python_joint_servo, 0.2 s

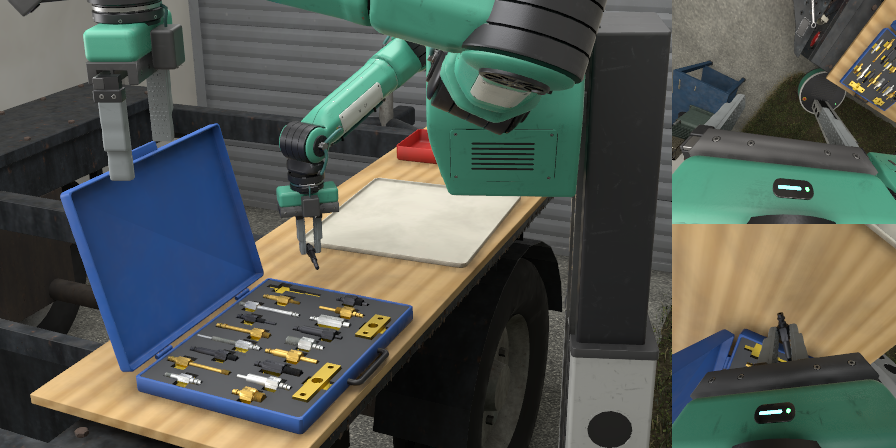R joints 45 65 -81 120 -123 72 -50, 402 -316 78, 0 -1 -100, -94 -33 1, 17. L joints 24 111 -7 107 114 -101 13, 389 559 550, 0 0 -100, 0 -100 0, 110. Torso joints 863. Base. Camera 64 1437 827, 15 -92 -37, -99 -15 -4
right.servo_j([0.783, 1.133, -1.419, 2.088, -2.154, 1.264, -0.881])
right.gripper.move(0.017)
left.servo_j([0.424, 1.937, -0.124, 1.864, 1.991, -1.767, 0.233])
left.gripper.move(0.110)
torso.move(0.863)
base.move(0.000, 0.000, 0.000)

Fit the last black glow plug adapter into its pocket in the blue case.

right.servo_j([0.805, 1.100, -1.433, 2.081, -2.149, 1.271, -1.025])
right.gripper.move(0.000)
left.servo_j([0.425, 1.937, -0.126, 1.864, 1.992, -1.767, 0.233])
